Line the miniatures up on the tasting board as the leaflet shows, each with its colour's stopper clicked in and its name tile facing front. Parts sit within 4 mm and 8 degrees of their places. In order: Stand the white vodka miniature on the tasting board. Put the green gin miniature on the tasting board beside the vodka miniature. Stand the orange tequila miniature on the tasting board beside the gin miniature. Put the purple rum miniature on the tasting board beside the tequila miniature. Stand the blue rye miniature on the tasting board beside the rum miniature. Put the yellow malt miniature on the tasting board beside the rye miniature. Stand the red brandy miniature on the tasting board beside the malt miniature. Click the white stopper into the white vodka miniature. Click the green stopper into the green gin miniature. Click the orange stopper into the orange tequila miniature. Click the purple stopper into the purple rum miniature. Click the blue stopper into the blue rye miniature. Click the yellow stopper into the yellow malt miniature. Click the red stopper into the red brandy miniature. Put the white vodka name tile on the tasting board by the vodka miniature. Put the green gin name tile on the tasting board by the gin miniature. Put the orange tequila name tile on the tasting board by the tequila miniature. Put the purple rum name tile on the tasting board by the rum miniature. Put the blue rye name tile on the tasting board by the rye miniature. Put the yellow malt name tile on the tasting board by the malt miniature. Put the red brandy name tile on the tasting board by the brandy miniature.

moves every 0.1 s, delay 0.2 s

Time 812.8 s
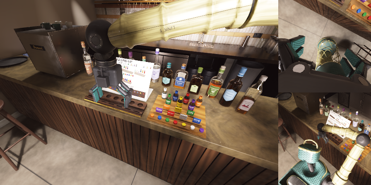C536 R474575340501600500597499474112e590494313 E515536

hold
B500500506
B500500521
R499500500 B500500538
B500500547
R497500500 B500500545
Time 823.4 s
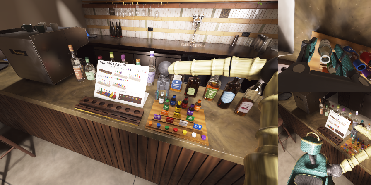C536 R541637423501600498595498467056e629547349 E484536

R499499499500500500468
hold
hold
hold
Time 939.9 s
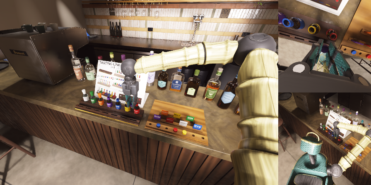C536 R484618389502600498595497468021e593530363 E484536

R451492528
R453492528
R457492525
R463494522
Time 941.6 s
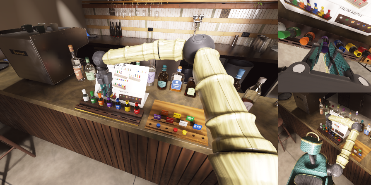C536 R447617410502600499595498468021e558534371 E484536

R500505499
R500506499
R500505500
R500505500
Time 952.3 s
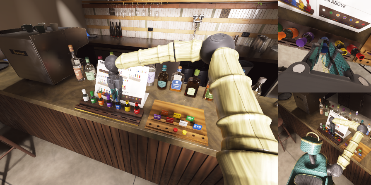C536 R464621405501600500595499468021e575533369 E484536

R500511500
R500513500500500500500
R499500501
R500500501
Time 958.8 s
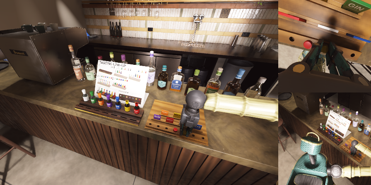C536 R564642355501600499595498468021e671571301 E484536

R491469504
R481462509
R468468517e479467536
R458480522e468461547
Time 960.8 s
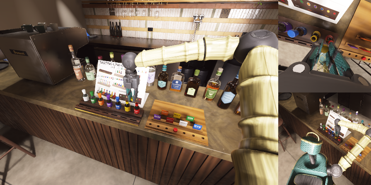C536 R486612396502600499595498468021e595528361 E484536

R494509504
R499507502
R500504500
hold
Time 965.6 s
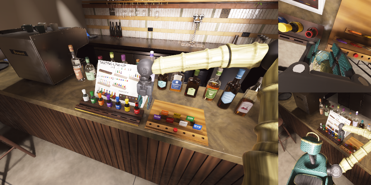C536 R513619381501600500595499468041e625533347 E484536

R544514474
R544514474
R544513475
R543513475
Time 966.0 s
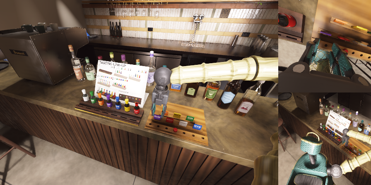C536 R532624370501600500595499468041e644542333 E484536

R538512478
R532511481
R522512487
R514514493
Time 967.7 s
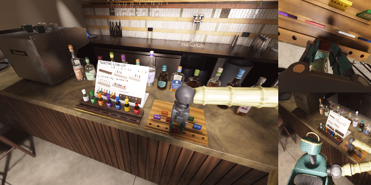C536 R553641358501600499595498468041e662560316 E484536

R499503499
hold
hold
R500499500500500500472
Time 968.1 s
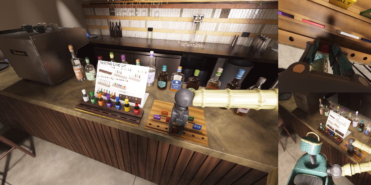C536 R553643358501600499595499468041e662561316 E484536

hold
hold
hold
hold
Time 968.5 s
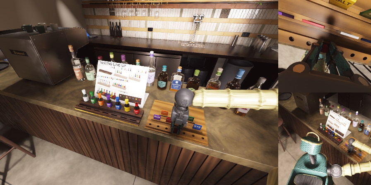C536 R553643358501600499595499468021e662561316 E484536

hold
R499491500
R497480501
R486471507
R473468516
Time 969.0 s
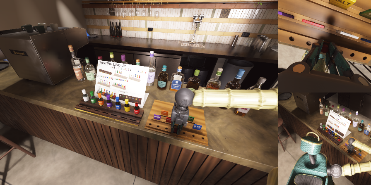C536 R552640358501600499595499468021e662560315 E484536

R462473524
R455478528
R453481528
R454482528
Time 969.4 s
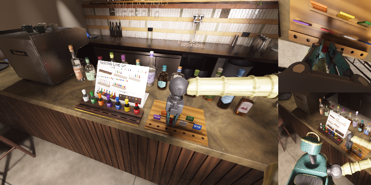C536 R538627368502600499595498468021e649546329 E484536

R454483528e458479532
R454482529501500501500
R454482529
R455483528
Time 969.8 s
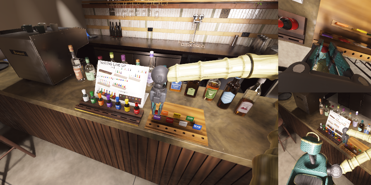C536 R521620378502600499595498468021e629535344 E484536

R459485525
R465487522
R474495516
R483503511
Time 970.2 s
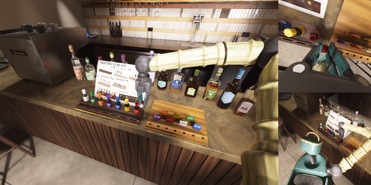C536 R502613390502600499595498468021e611529353 E484536

R492507505
R498507501
R500505499
hold
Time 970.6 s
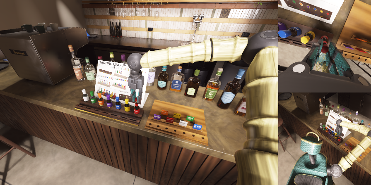C536 R496615394502600500595498468021e606529356 E484536

R500500500
hold
hold
hold
R500501500
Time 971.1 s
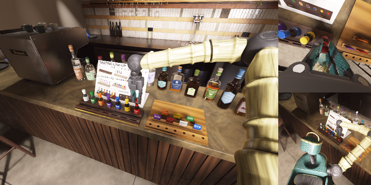C536 R496615394501600500595499468021e606529356 E484536

R499502500
R499504500
R500505500
R500506500
R500505499
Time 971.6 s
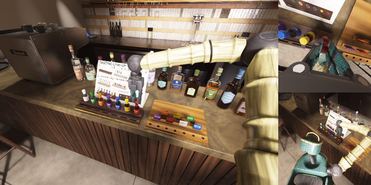C536 R496617394501600500595499468021e606530357 E484536

R499505499
R499505500
R500505500
R500505500
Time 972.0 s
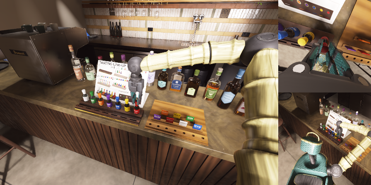C536 R496619394501600500595499468021e606531357 E484536

R500505500
R500507500
R500509500
R500511500
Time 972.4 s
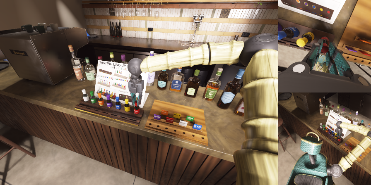C536 R496620394501600500595499468021e606531358 E484536

R500514500
R500500501
hold
hold
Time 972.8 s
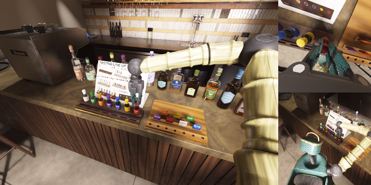C536 R496621394501600500595499468021e606531358 E484536

hold
hold
hold
R500500499
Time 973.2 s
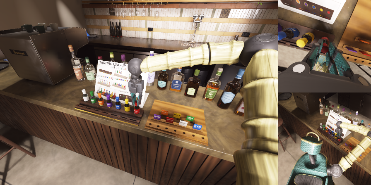C536 R496621394501600500595499468021e606531358 E484536

hold
hold
hold
R499500500500500500515
hold
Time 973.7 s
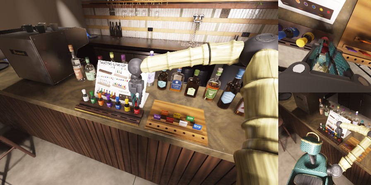C536 R496621394501600500595499468021e606531357 E484536

hold
hold
hold
hold
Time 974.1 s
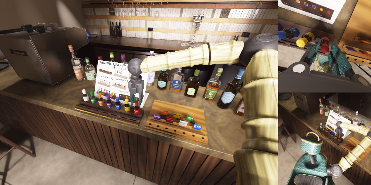C536 R496621394501600500595499468036e606531357 E484536

R500491500
R503483499500500500522
R518483494
R535490488
R547498485
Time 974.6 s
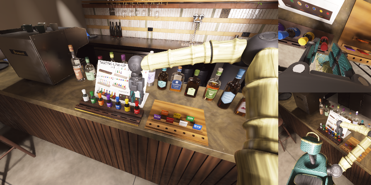C536 R502615393501600500595499468058e610529355 E484536

R551503485
R551505485
R551505484
R551505483
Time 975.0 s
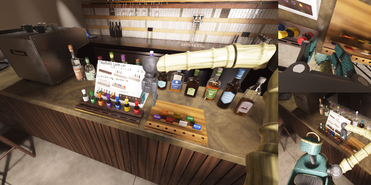C536 R523616386500600500595500468058e630534343 E484536

R552505484
R552506484
R551505484
R550505484
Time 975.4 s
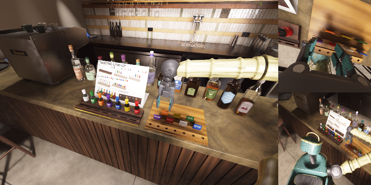C536 R542618380500600500595500468058e650544327 E484536

R549506485
R541512488
R531518491
R518522495
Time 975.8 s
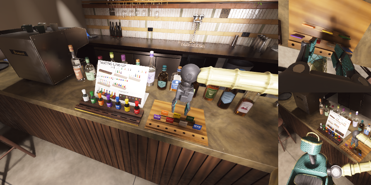C536 R564622374500600500595500468058e664558310 E484536

R508521497
R502515499
R500510499
hold
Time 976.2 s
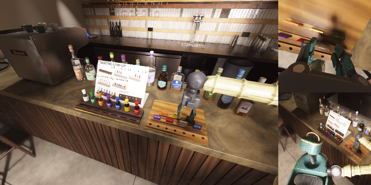C536 R568630373501600500595499468058e668564306 E484536

R499501500
hold
hold
R499505499
R499512499
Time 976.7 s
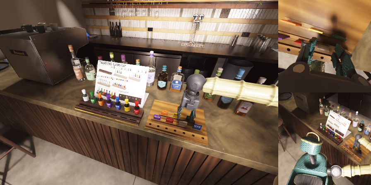C536 R568631373501600500595499468058e668564306 E484536

R499516500
R500516500
R500513500
R499508499
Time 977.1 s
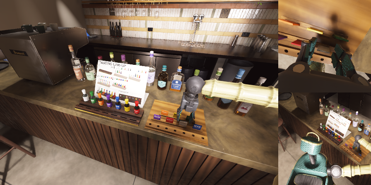C536 R568636373501600500595499468058e667564307 E484536

R499503499
hold
hold
R500499500500500500475
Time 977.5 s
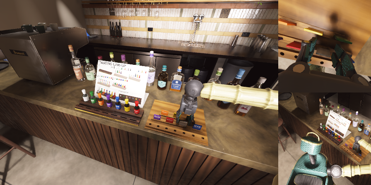C536 R568640372501600500595499468058e667565307 E484536

hold
R499500500
hold
hold
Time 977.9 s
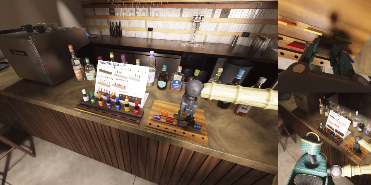C536 R568639372501600499595499468043e667565307 E484536

hold
R499491500
R497481500
R483474498e491487512
R466474496e483478525
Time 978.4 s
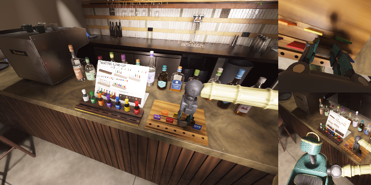C536 R568637373501600500595499468043e667564307 E484536

R452483496
R444494496
R442499496
R442500498
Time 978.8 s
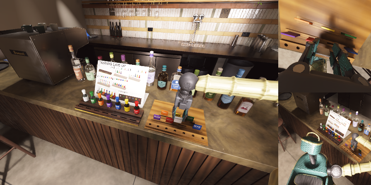C536 R552629371502600500595498468043e656552321 E484536

R442500500
R442500503e451478541
R442499506e451483538
R443500508
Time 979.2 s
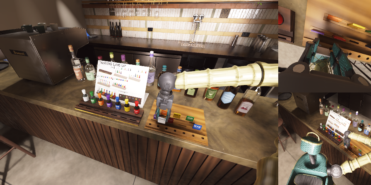C536 R525629371502600500595498468043e636540340 E484536

R444500511500500501500
R444500514
R444499517
R446500518
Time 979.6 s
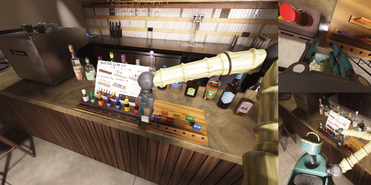C536 R501629375502600499595498468043e612533355 E484536

R446500520
R446500520
R446500520
R446500520
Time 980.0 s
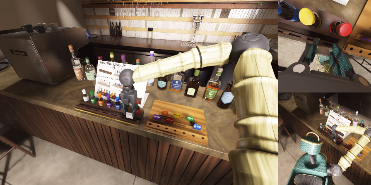C536 R478629383502600499595498468043e589531364 E484536

R446499520
R447500520
R447500521
R446500521
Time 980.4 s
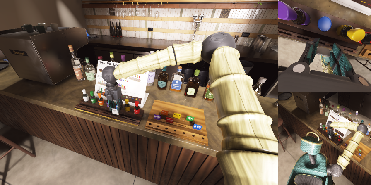C536 R458629390502600499595498468043e566533370 E484536

R446500520
R447500520
R447500521
R447500521
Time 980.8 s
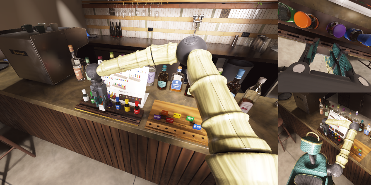C536 R435629399502600499595498468043e543538372 E484536

R447500521
R448500520
R453500518
R459501516
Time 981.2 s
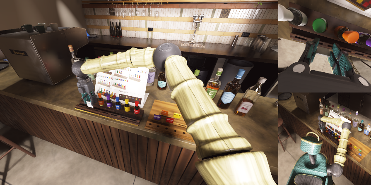C536 R412629407502600499595498468043e520545370 E484536

R471505513
R482510509
R492510506
R498508503
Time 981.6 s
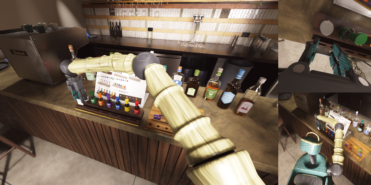C536 R396631412502600499595498468043e504552367 E484536

R501505501
hold
hold
hold
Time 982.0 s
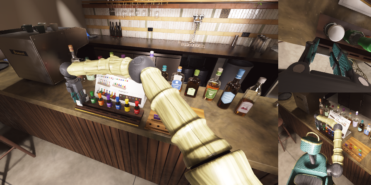C536 R395634413501600500595499468043e503553367 E484536

hold
hold
R501499501
hold
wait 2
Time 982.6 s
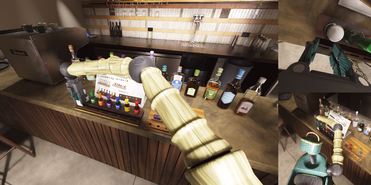C536 R395634414501600500595499468043e503553367 E484536

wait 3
R500501499
R499503499
R499504499
R500505500
R500505500
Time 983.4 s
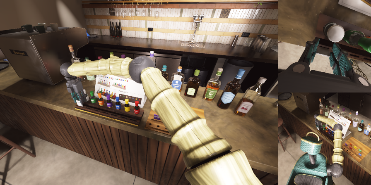C536 R395635413501600500595499468043e503554367 E484536

R500506500
R500505499
R500505499
R500503500
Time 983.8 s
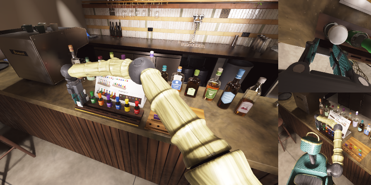C536 R395637413501600500595499468043e503555367 E484536

R500502500
hold
hold
hold
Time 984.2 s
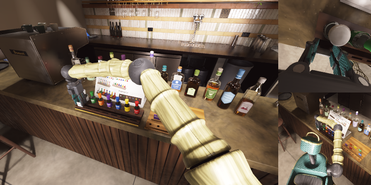C536 R395638413501600500595499468043e503556367 E484536

R501500500500500500511
hold
hold
hold
hold
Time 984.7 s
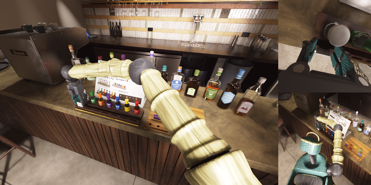C536 R395638413501600500595499468054e503556367 E484536

hold
R500490499
R502479498500500500504
R512468494
R525466488
R540477482
